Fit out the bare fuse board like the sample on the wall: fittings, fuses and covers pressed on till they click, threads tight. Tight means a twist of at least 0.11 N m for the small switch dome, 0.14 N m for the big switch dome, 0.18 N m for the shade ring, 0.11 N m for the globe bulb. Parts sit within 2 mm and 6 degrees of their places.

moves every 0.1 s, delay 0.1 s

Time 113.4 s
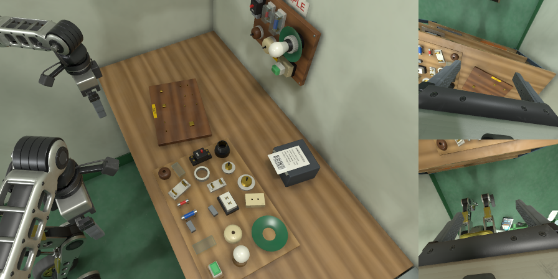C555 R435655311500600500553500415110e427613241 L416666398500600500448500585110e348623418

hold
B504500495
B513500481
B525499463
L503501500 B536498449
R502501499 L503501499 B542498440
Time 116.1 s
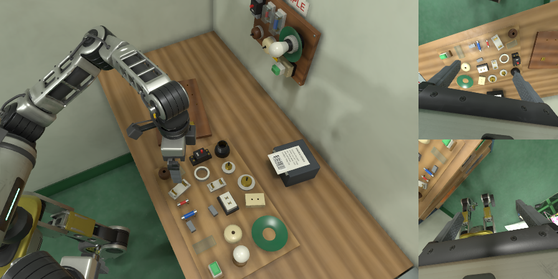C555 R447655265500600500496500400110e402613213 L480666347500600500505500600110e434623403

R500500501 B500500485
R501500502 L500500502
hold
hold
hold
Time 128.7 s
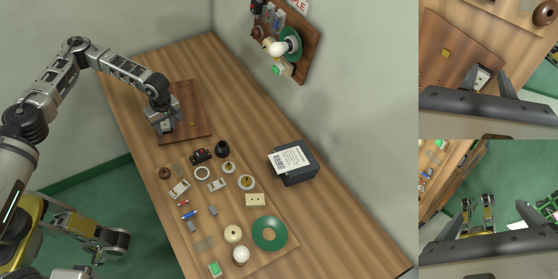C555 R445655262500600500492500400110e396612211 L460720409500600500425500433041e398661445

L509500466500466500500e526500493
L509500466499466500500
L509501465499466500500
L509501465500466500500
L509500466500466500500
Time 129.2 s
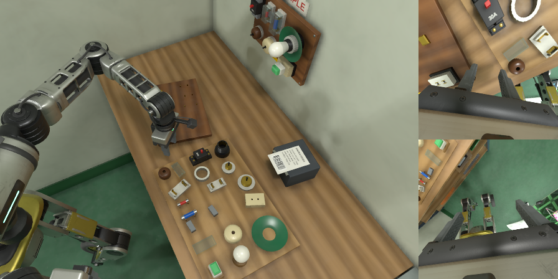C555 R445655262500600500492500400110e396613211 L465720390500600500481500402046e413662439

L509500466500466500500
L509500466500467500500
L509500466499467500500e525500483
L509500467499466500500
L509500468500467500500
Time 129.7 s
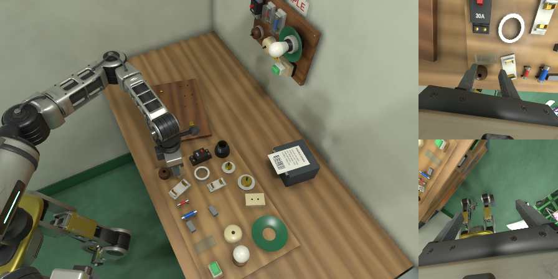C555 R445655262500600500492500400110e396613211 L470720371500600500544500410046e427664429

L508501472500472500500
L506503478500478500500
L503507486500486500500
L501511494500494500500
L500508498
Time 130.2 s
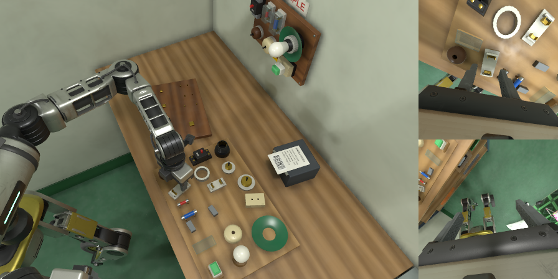C555 R445655262500600500492500400110e396613211 L473723361500600500572500430046e435666422

L500503500
hold
hold
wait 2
L501504500
L501509500
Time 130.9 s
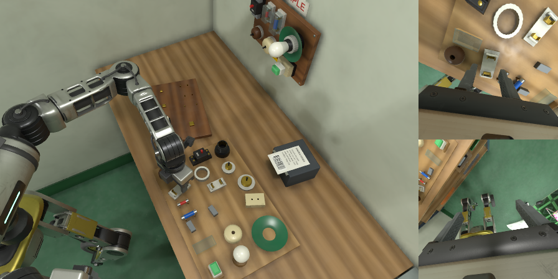C555 R445655262500600500492500400110e396613211 L473724361500600500572500430046e435666422

L500514499
L500515499
L501513500
L500510500
L500506500
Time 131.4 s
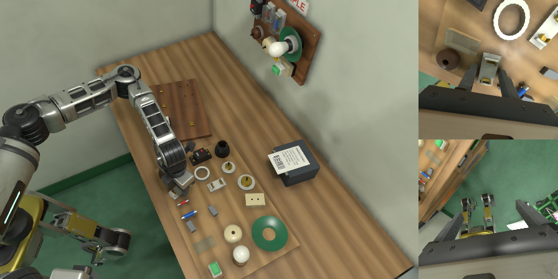C555 R445655262500600500492500400110e396613211 L473732360500600500572500430046e435669421

L500504500
hold
hold
L500500500500500500460
L500500500500500500460
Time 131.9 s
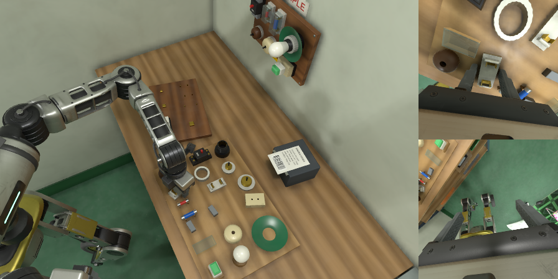C555 R445655262500600500492500400110e396613211 L473733360500600500572500430033e435670421

L500500500500500500467
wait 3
L500492501
L500482502
L501474508500501500500
L501471515500503500500
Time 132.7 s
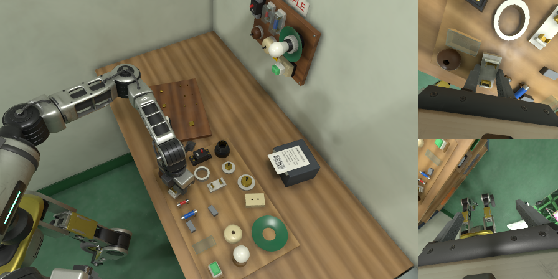C555 R445655262500600500492500400110e396613211 L473727361500600500572500430033e434667422

L502473528500505500500
L502478541500507500500e478488521
L503487548500509500500e474490523
L503496550500509500500
L503501551500509500500
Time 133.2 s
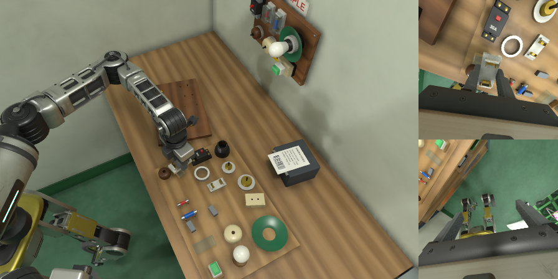C555 R445656262500600500491500400110e396613211 L474717381500600500562500422033e422662433

L503502552500509500500
L503504551501509500500
L503504551501509500500
L503504551500510500500
L504503551500510500500
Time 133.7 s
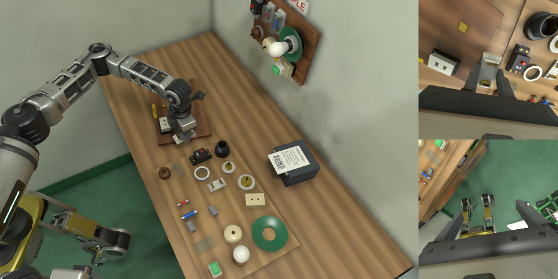C555 R445655262500600500492500400110e396613211 L476718410500600500548500412033e410662440

L504503551501509499500
L503504551501509499500
L503504550500510500500
L503504548500509500500
L502505541501508500500
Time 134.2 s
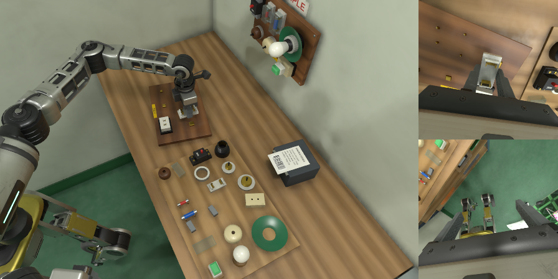C555 R445655262500600500492500400110e396613211 L478720438500600499531499405033e406662442

L502507533501506500500
L502510520501504500500
L501512508
L500508502
L500502501500500499500e500497501
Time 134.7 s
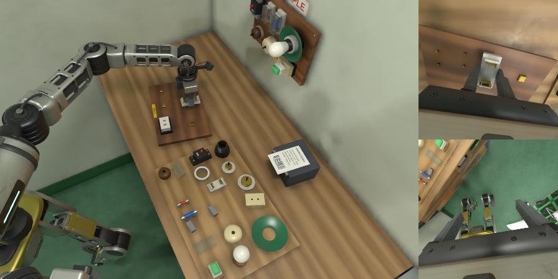C555 R445655262500600500492500400110e396613211 L479725450500600500523500403033e408664441

hold
hold
L500503498
L500506498
L500506499
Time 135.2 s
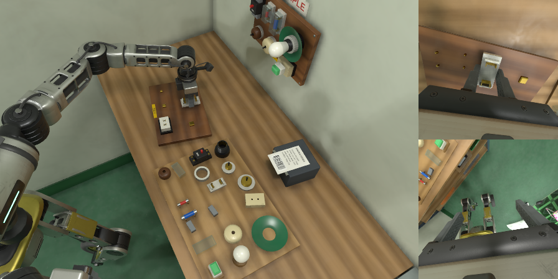C555 R445655262500600500492500400110e396613211 L479726450500600500523500403033e408663441

L500504500500501500500
L500504500
L500504500
L500505500
L500507500
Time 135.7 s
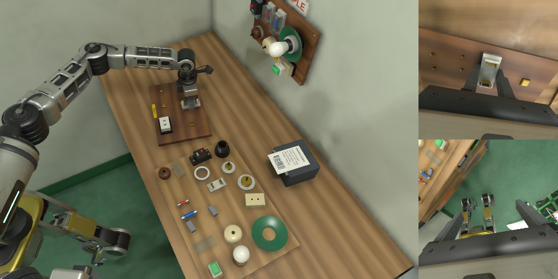C555 R445655262500600500492500400110e396613211 L479728450501600500522500403033e408664441

L499509500
L499512500
L499514500
L500514500
L499512500
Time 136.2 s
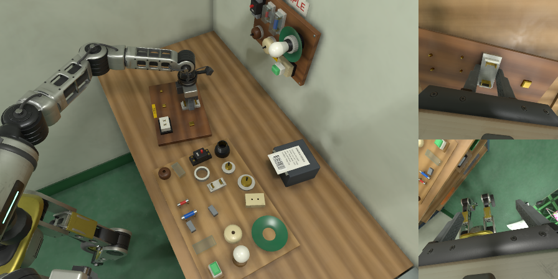C555 R445655262500600500492500400110e396613211 L479730450501600500522500403033e408664441

hold
hold
L500507500
L500503499
L500500499
L500498499
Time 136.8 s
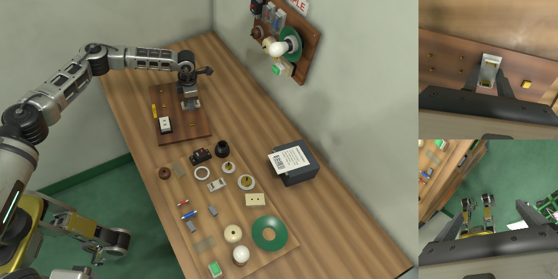C555 R445655262500600500492500400110e396613211 L479730450501600500522500403033e408664441

hold
hold
L500498499500500501510
L500498499500500501507
hold
hold
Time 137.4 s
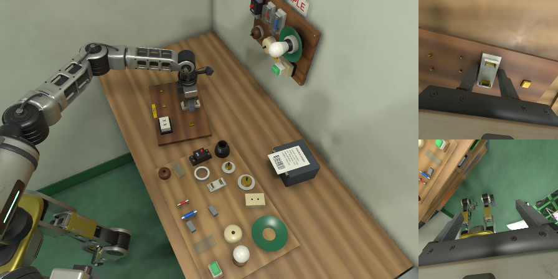C555 R445655262500600500492500400110e396613211 L479729450500600500522500403040e408664441

L500496501
L500488500
L500480495500499500500
L500475487
L500478473500499500500
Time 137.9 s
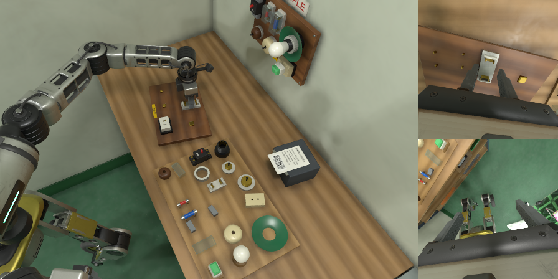C555 R445655262500600500492500400110e396613211 L479723448500600500523500403040e407662442

L501488458500497500500
L501496449499496500500
L501499445499496501500
L501500445500497501481
L501501445500497500500e514498494
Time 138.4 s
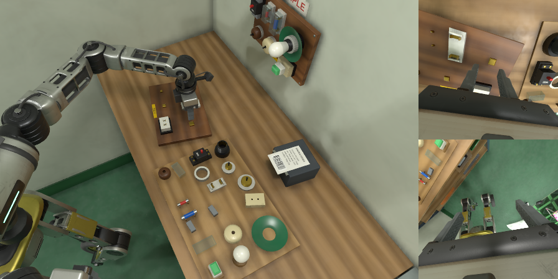C555 R445655262500600500492500400110e396613211 L480718423500600500529500404040e411662440

L501501446499496500500
L501500446499496500500
L501501445500497500500
L501500445500497500500
L501500446499496501500
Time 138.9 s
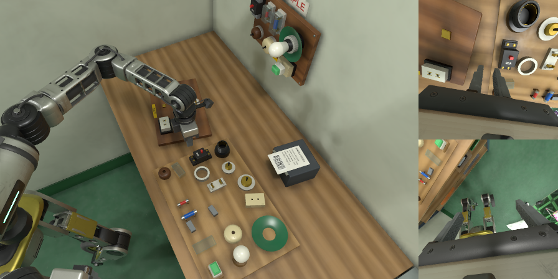C555 R445655262500600500492500400110e396613211 L480718393501600500535500406021e422663433

L501500446499496501500
L501500446500496500500e529499474
L501500446500497500500
L502500446500497500500
L501500447499496500500
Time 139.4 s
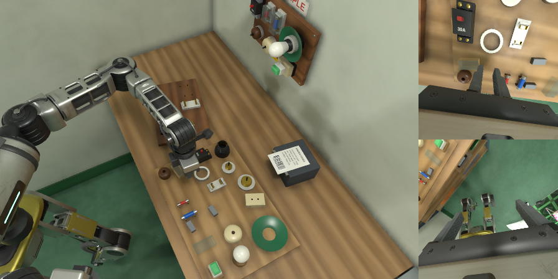C555 R445655262500600500492500400110e396613211 L480718363500600500541500409021e438663418

L501501452499497500500
L501502459500497500500
L501506471
L500511485
L500511495
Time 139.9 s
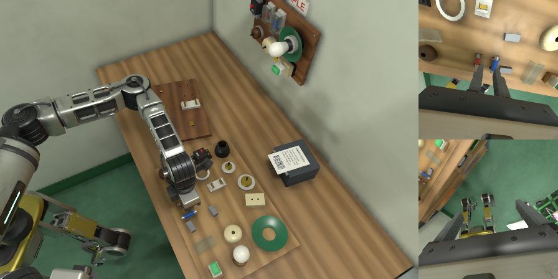C555 R445655262500600500492500400110e396613211 L481720341499600500546501411021e447665404

hold
hold
hold
L500503500495500497500
L501505499490500494500
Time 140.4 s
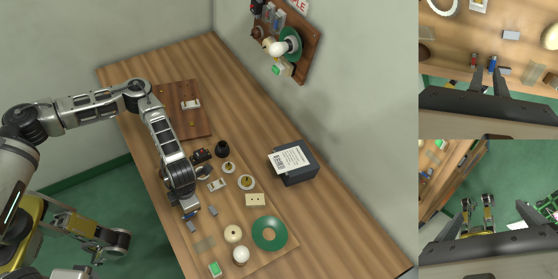C555 R445655262500600500492500400110e396613211 L481722340500600499546499411021e446666405

L502507499487500493500
L502509498485500493500
L501510498485500493500
L501509498487501493500
L502508498492501495500
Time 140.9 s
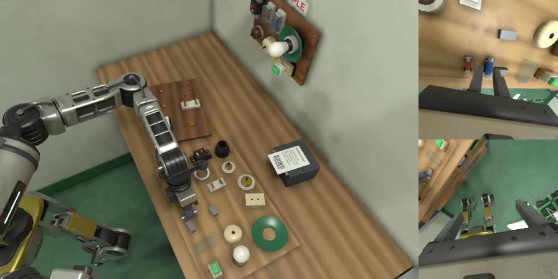C555 R445655262500600500492500400110e396613211 L481727339513596474544471415021e438672417

L502507498
L501506497
L500506498
L500505499
L501503499
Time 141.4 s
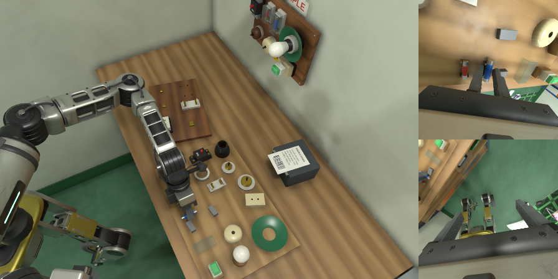C555 R445655262500600500492500400110e396613211 L482730338516594469542465416021e437674417

L501502499
hold
hold
L500500500500500500479
hold
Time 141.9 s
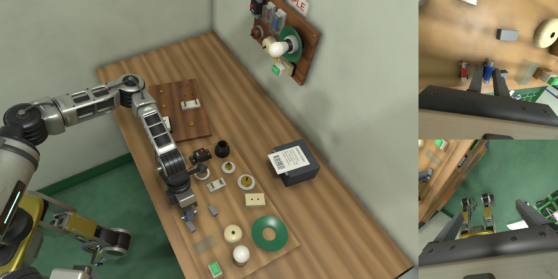C555 R445655262500600500492500400110e396613211 L482731338516594469542465416019e437675417

hold
hold
hold
hold
L500493501502500501500
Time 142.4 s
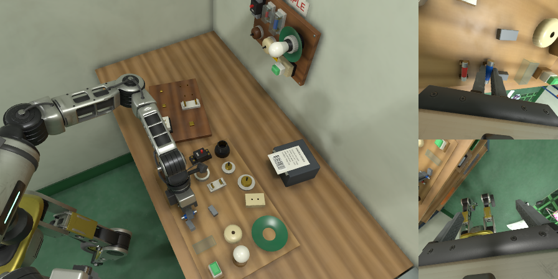C555 R445655262500600500492500400110e396613211 L482731338516594469542465416013e437675417

L499484503503500502500
L499476508503500501500
L499473516503501501500
L500476530503502501500e490483515
L499483542504502501500
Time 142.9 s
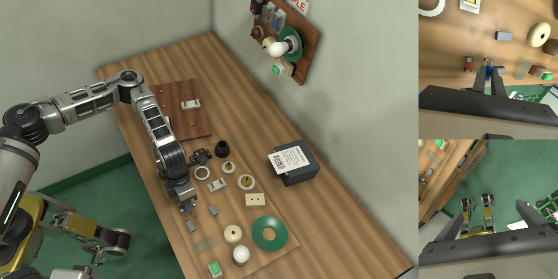C555 R445655262500600500492500400110e396613211 L482720343514596474542471414012e436668420

L498492549504503501500
L498498551503503502500
L499500551503503502500
L499500550504503501500
L498500550504503501500
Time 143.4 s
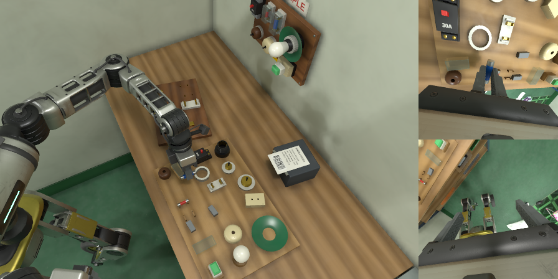C555 R445655262500600500492500400110e396613211 L481717371510597480538477410012e423665433

L498500551504503501500
L499500551503503501500
L499500551504503501500
L499500550504503501500
L498501550504503501500
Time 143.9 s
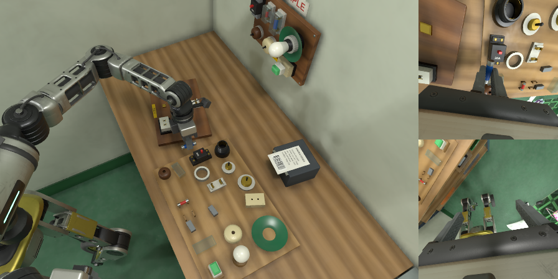C555 R445655262500600500492500400110e396613211 L481717399507599486533484407012e411664440

L498501550503503501500
L498500551503503501500
L499500551504503501500
L499500550504503501500
L498500550504503502500e497495502
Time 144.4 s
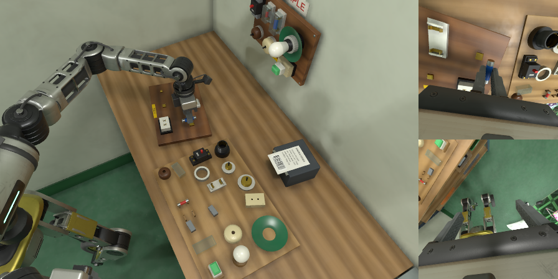C555 R445655262500600500492500400110e396613211 L480717427504600491527490404012e406663442

L499501548504503502500
L499503540504503501500
L499508531504502501500
L499511520504501501500
L500513509503500502500
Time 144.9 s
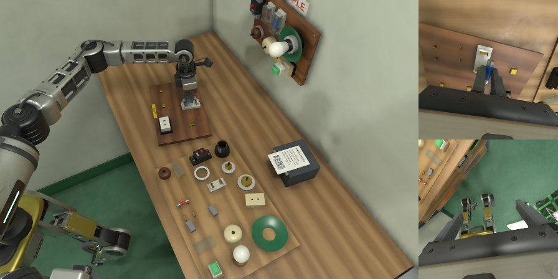C555 R445655262500600500492500400110e396613211 L479720449501600498523498403012e407662442

L500509502502500501500
L500503500
hold
hold
L501500500500500498500
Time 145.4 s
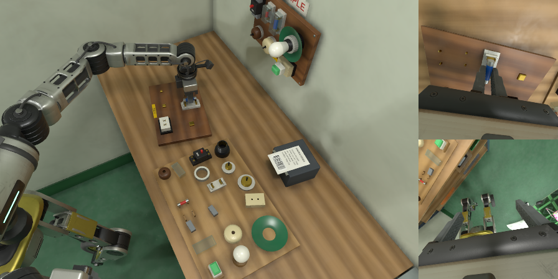C555 R445655262500600500492500400110e396613211 L479723450500600500523500403012e408663441

L500500500501500495500
L500501500501500494500
L500502500501500494500
L500503499501500495500
L500504499501500496500
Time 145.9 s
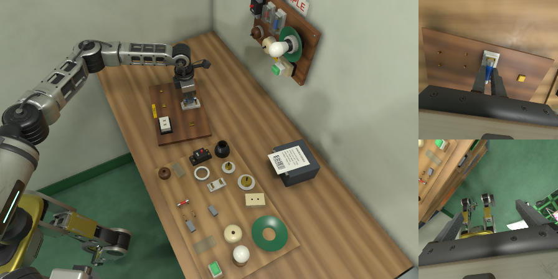C555 R445655262500600500492500400110e396613211 L479723450509600502523500403012e402662444

L500505500
L500506500500500499500
L500507500
L500508500
L500508500
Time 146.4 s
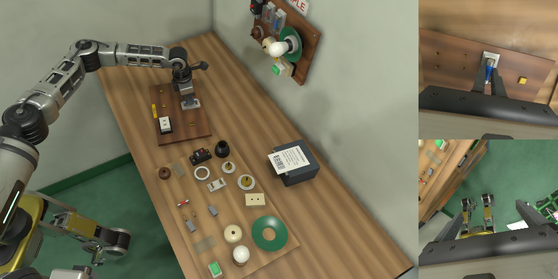C555 R445655262500600500492500400110e396613211 L479725450512599503523500403013e401663444

hold
L498506500
L497503500
L496502499
hold
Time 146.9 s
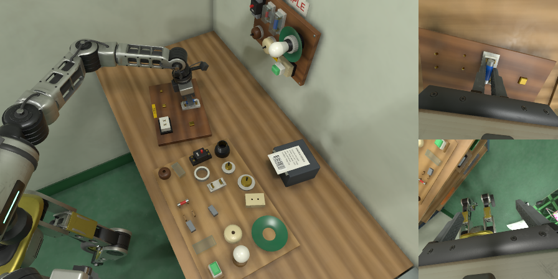C555 R445655262500600500491500400110e396613211 L479725450513599503523500403012e400663444

L497504499499500503500
L498506500499500506500
L498508500499500507500
L498510500498500508500
L498511500498500509500
